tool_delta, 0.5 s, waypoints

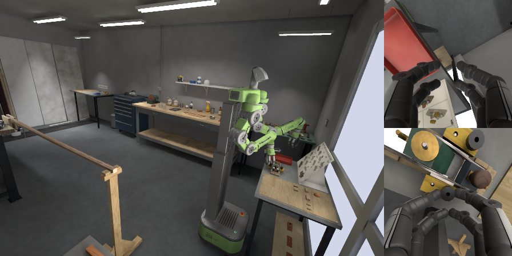R 743 719 1320, 10 99 -14, -1 -14 -99, 18, tips 18 -17 146, 18 17 146, -18 8 143, -18 -7 143. L 1081 631 1581, 0 100 0, 89 0 46, 26, tips 18 21 146, 18 -21 147, -18 -21 147, -18 21 147. Base. Camera 766, 3 32 95, 100 -8 0

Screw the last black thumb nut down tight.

R509485499518500626485t500507497i500491497m500499500r500501499 L500499500500500500499t500500500i500500500m500500500r500500500 B500500500
